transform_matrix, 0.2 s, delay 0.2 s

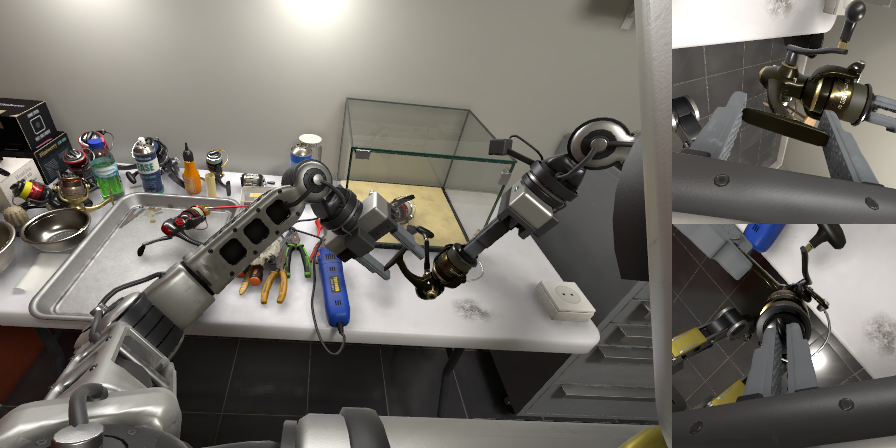R 444 -115 241, 4 43 -90, 85 -50 -20, 7. L 454 -7 190, -8 -79 -61, -7 -61 79, 63. Camera 36 144 579, 79 -7 -61, -1 -100 10
right matrix: 0.533 0.845 0.039 0.444 0.755 -0.496 0.429 -0.115 0.382 -0.200 -0.902 0.241; gripper: 0.007
left matrix: 0.994 -0.066 -0.085 0.454 -0.107 -0.608 -0.787 -0.007 0.000 0.791 -0.612 0.190; gripper: 0.063

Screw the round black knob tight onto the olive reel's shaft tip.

right matrix: 0.630 0.775 0.044 0.445 0.692 -0.586 0.423 -0.115 0.354 -0.236 -0.905 0.242; gripper: 0.005
left matrix: 0.995 -0.068 -0.077 0.453 -0.102 -0.598 -0.795 -0.008 0.008 0.798 -0.602 0.191; gripper: 0.053
